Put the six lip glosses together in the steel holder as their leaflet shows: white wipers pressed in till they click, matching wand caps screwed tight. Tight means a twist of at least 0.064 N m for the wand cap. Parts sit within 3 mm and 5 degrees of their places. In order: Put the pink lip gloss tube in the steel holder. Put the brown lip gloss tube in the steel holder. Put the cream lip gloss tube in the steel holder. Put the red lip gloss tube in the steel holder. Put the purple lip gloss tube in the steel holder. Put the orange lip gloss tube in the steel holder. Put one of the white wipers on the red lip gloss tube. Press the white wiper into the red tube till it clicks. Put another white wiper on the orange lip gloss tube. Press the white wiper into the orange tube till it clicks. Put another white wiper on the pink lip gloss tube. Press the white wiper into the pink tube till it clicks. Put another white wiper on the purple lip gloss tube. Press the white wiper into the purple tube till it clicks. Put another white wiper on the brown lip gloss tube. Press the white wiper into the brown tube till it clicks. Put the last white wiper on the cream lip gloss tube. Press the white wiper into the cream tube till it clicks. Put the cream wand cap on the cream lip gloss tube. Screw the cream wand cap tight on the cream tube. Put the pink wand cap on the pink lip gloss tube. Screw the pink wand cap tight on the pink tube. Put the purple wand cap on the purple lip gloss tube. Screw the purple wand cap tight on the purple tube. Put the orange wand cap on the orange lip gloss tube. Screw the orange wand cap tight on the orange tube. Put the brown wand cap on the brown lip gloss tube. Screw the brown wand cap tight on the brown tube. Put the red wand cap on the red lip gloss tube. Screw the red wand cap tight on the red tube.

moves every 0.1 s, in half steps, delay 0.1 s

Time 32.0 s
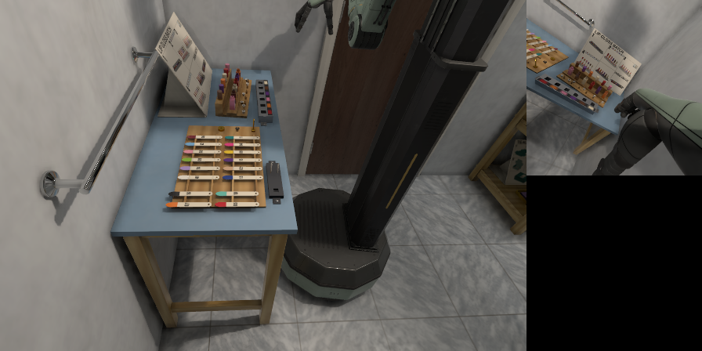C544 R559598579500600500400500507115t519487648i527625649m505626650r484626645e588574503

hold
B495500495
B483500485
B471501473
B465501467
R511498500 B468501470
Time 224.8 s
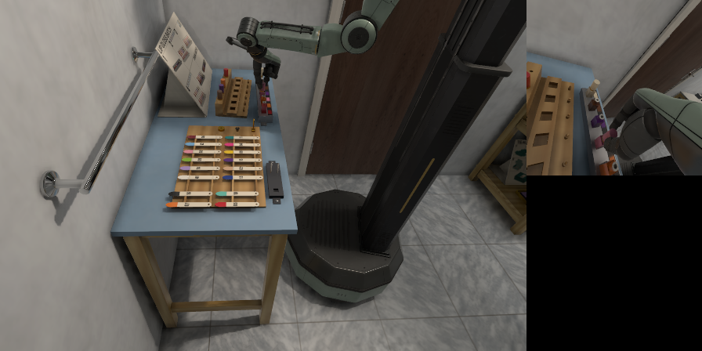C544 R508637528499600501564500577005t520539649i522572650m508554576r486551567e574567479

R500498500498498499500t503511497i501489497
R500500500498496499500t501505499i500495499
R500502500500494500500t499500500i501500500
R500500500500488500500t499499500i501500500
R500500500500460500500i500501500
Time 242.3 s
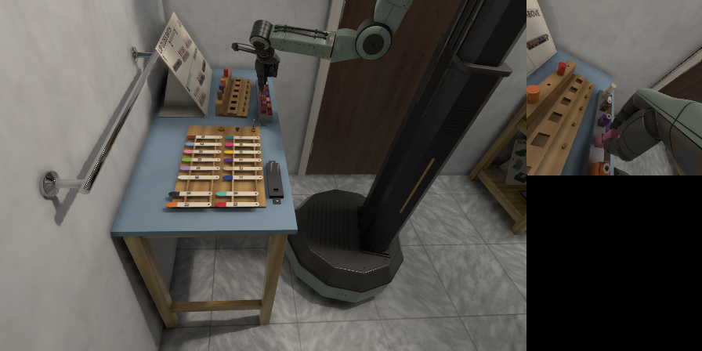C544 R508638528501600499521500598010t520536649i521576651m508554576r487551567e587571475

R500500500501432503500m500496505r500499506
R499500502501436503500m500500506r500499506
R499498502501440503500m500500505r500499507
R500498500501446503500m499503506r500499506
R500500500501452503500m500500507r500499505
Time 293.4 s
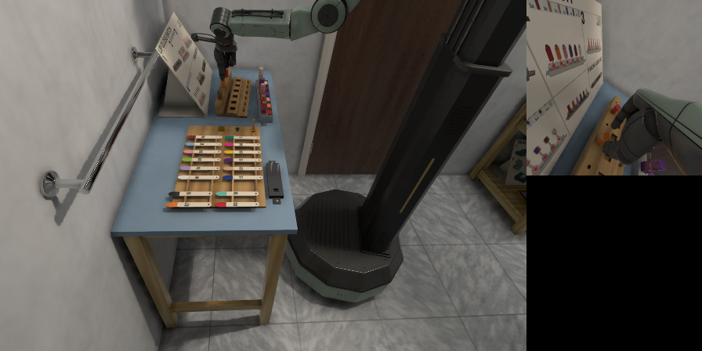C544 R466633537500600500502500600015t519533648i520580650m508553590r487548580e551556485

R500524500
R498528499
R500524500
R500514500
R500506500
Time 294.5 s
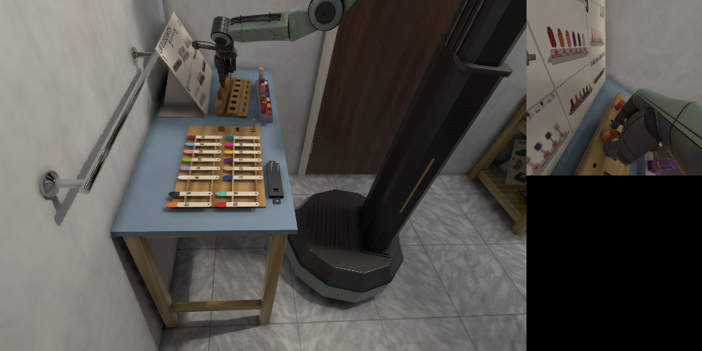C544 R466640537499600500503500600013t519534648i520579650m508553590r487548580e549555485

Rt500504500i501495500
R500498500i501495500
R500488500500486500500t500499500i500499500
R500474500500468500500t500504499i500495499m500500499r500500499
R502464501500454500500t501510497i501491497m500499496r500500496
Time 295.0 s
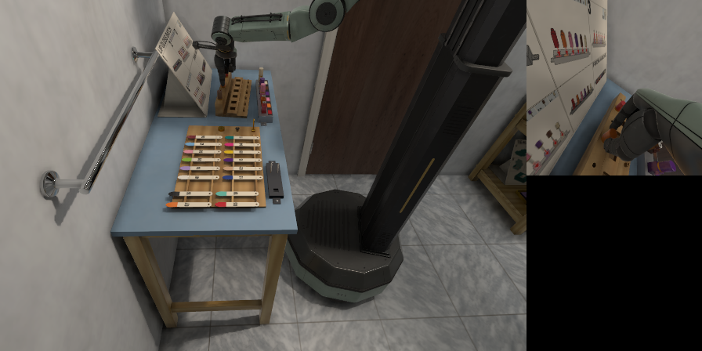C544 R466639537500600500497500600007t519537649i521574651m508553590r487548580e551556485

R502460501500448500500t501513496i502489496
R502460501500446500500m500500496r500500496
R500460500499448502500t501513497i502488497m500500496r500500497
R503464499499450502500t501512497m500500496r500500497
R507468499500450500500m500500496r500500497
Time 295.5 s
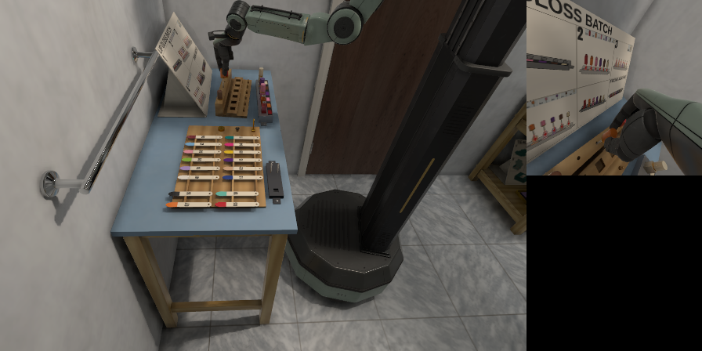C544 R466628537500600500451500587004t520539648i522573650m508552584r487549574e566564484

R513472499500450500500i502487496m500500496r500501497
R519476497500450500500
R528484496500452500500m500500496r500501497
R534490497500452500500
R540496493497452501500
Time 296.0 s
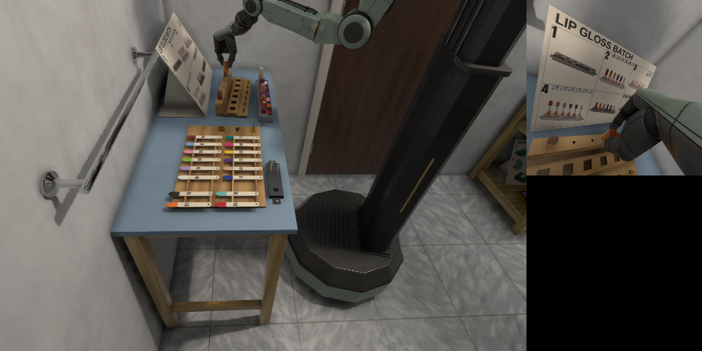C544 R470620536500600500416500555004t520539648i522573650m508552579r487550570e575567485

R545500486498450499500m500502498r500502498
R545502480498448499500
R544502473498444499500
R545502460499438497500
R544502451499434497500
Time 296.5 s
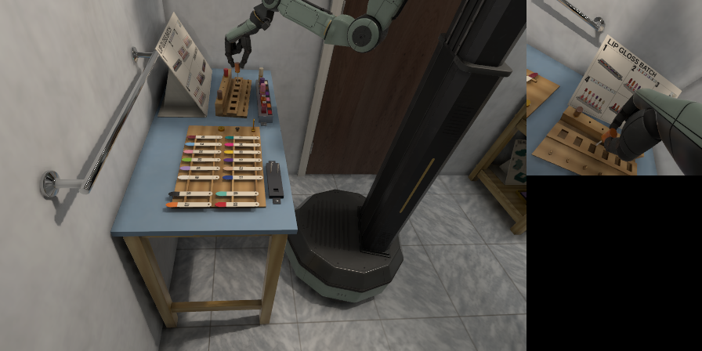C544 R482620532499600500400499508005t520539648i522573650m508554575r487552567e583569485

R545502449498430499500
R548502453498428499500
R553502461497428497500
R557502472498430495500
R560502482497430497500
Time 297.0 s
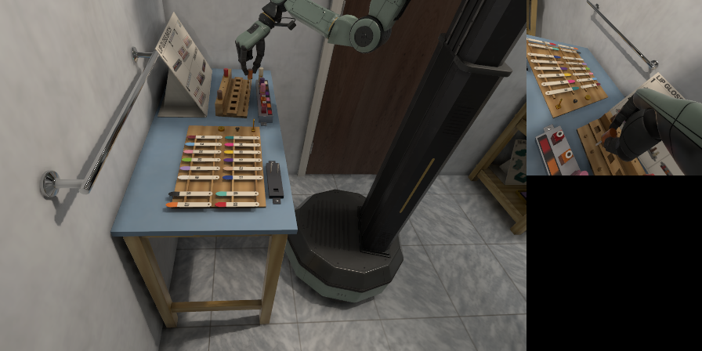C544 R495620519499600501417499444005t520539648i522573650m508555575r487552567e585569486

R557504487497430497500
R542510494500438496500
R523512497500450496500
R510508498498472495500
hold
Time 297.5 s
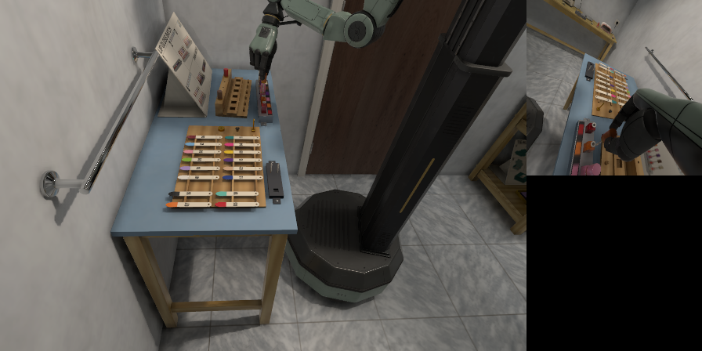C544 R508621516499600500463500407005t520539648i522573650m508555575r487552567e580567491

hold
hold
hold
R501502498
R501504498500498500500
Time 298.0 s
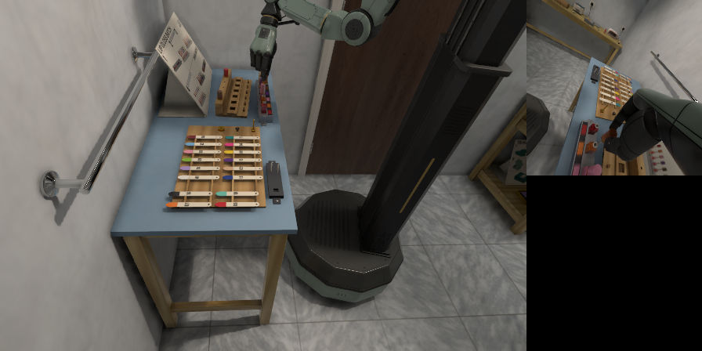C544 R508622516501600500466500406005t520539648i522573650m508555575r487552567e579567491

R503510499500496500500
R503516499500492500500
R500518500500488500500
R500518500500486500500t502512497
R498518499502478501500
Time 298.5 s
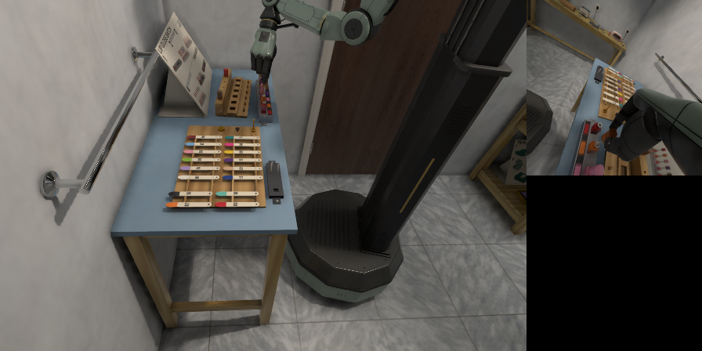C544 R509625515501600500472500404005t520539648i522573650m508555575r487552567e578566492

R498518499502470501500
R500518500500466500500
R499518502500466500500
R500518500500466500500
R498518499500466500500
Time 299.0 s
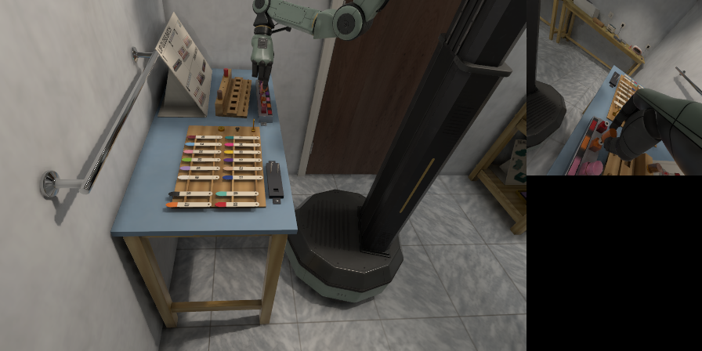C544 R508630515500600500500500400005t520539649i522573650m508555575r487552567e571564495

R500518500500466500500
R500516500501474498500
R498512499501500498500
R498508499500524500500
R502506501500534500500
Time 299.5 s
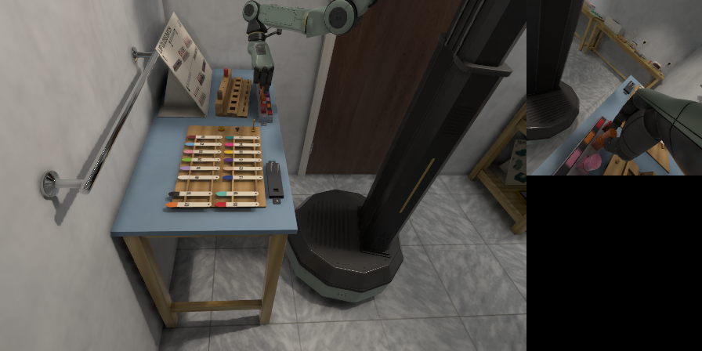C544 R508635515501600500521500402005t520539649i522573650m508555575r487552567e565561497

R502504501500540500500
R500504500501564503500
R499502502501584503500
R500502500499572502500
R500506500499552502500
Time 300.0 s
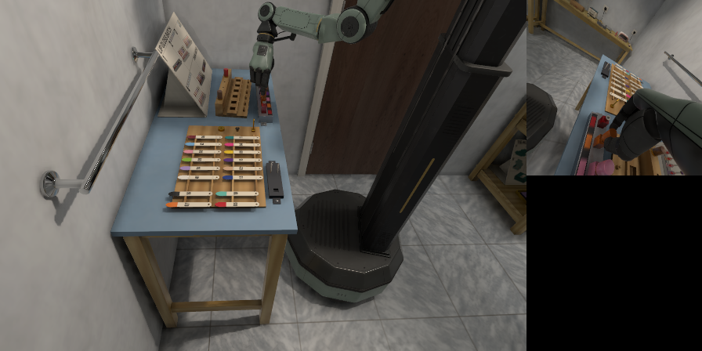C544 R508636516501600500469500405005t520539649i522573650m508555575r487552567e578566492

R499506502500562500500
R499504502500582500500
R502504501502586501500
R504504500502582501500
R503504499501574503500
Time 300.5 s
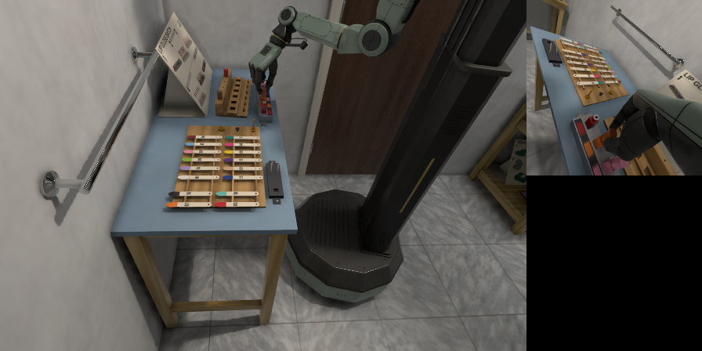C544 R508637516501600499416501446005t520539649i522572650m508555575r487552567e593571480

R500504500502566501500
R500504500502558501500
R502504501502556501500
R503504499502552501500
R503504499502546501500
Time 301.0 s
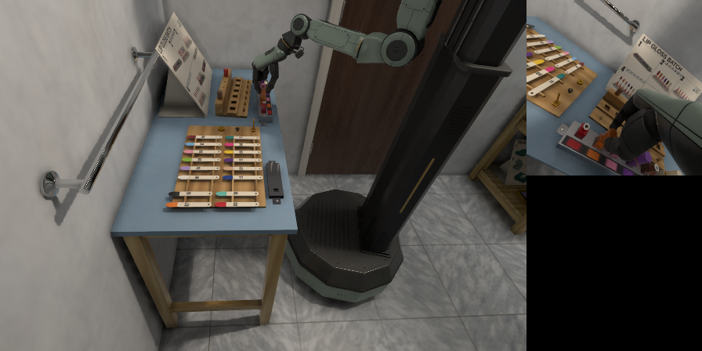C544 R508637517500600499400500506005t520539649i522572650m508555575r487552567e606572469

R501504498502544501500
R500504500503544499500
R502504501501544498500
R503504499500544500500
R501504498500544500500
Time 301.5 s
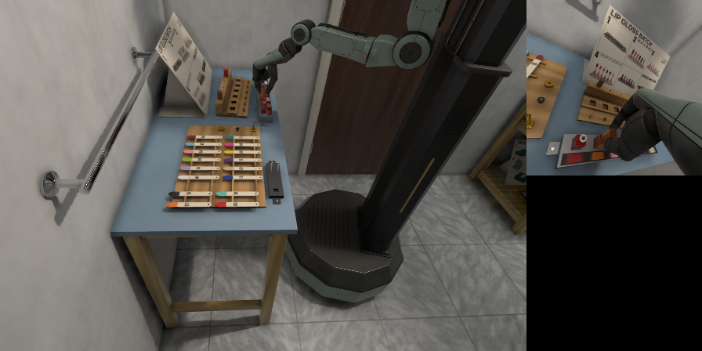C544 R508637517500600499412500548005t520539649i522572650m508555575r487552567e612571466

R501504498501544498500
R502504501501546498500
R500504500503548499500
R501504498503550499500t503512497i501488496
R503504499501552498500
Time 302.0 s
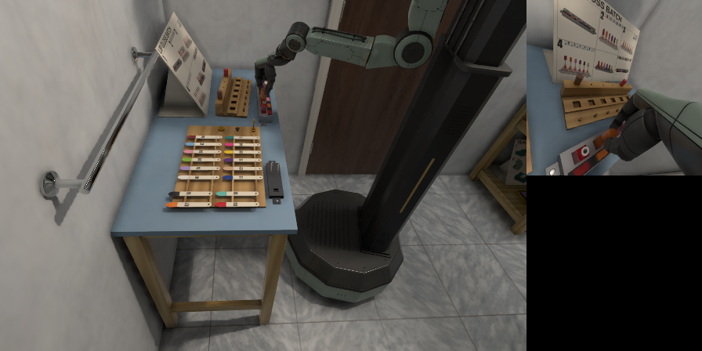C544 R508637516499600499441500581006t520539649i522572650m508555575r487552567e612572468

R500504500499554497500
R500504500499562497500
R500504500499570497500
R501504498499576497500
R501504498500584496500
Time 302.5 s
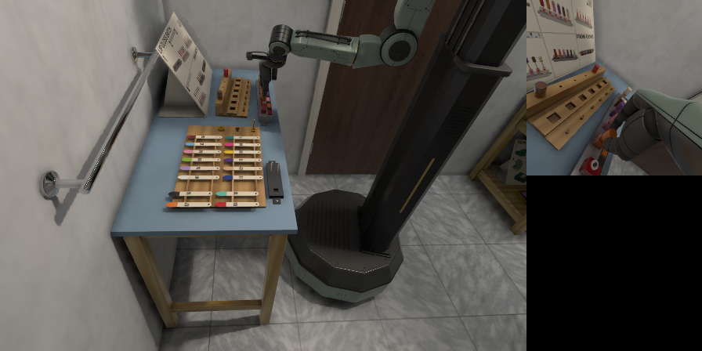C544 R509637516498600499495501600006t521539649i521572650m508554575r487552567e600572471

R501504498500588496500
R499504497500590496500
R501502498499582497500
R500502500499548497500
R500502500
